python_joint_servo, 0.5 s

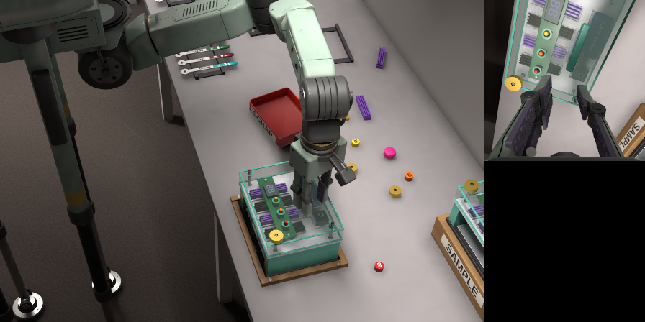R joints 7 107 81 91 73 98 -29, 527 -432 163, 1 0 -100, 95 31 1, 33. Torso joints 618. Base. Camera 164 -1179 1135, 20 65 -73, 96 -29 0
arm.servo_j([0.130, 1.868, 1.416, 1.591, 1.272, 1.718, -0.514])
arm.gripper.move(0.033)
torso.move(0.618)
base.move(0.000, 0.000, 0.000)

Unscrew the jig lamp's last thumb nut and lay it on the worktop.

arm.servo_j([0.248, 1.837, 1.414, 1.666, 1.289, 1.698, -0.309])
